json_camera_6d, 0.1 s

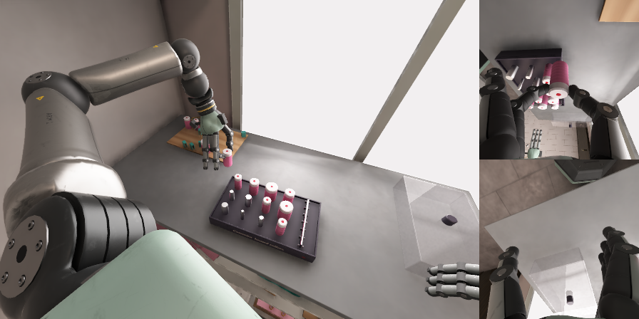R 452 277 346, 0 72 69, -76 -45 47, 126, tips 0 -75 145, 23 74 147, 0 74 147, -23 74 147. L -46 -29 650, 35 81 48, 50 -59 63, 25, tips 0 22 145, 23 -89 140, 0 -21 146, -23 -88 141. Base. Head 40 44. Camera 589, 0 -72 -69
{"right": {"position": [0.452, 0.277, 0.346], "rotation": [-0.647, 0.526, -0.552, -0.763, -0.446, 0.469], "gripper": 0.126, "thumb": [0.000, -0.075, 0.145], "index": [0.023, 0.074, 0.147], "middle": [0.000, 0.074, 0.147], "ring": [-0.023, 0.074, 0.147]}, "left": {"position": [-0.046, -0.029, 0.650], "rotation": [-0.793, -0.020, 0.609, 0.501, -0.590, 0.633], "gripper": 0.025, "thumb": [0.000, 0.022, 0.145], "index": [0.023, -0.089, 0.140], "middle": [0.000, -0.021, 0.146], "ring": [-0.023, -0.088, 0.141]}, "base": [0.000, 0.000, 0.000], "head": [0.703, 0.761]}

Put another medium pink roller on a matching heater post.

{"right": {"position": [0.452, 0.277, 0.346], "rotation": [-0.647, 0.528, -0.551, -0.763, -0.447, 0.468], "gripper": 0.126, "thumb": [0.000, -0.075, 0.145], "index": [0.023, 0.074, 0.147], "middle": [0.000, 0.074, 0.147], "ring": [-0.023, 0.074, 0.147]}, "left": {"position": [-0.040, -0.009, 0.615], "rotation": [-0.707, -0.108, 0.699, 0.638, -0.524, 0.565], "gripper": 0.010, "thumb": [0.000, 0.002, 0.137], "index": [0.023, -0.089, 0.140], "middle": [0.000, 0.009, 0.132], "ring": [-0.023, -0.088, 0.141]}, "base": [0.000, 0.000, 0.000], "head": [0.702, 0.761]}
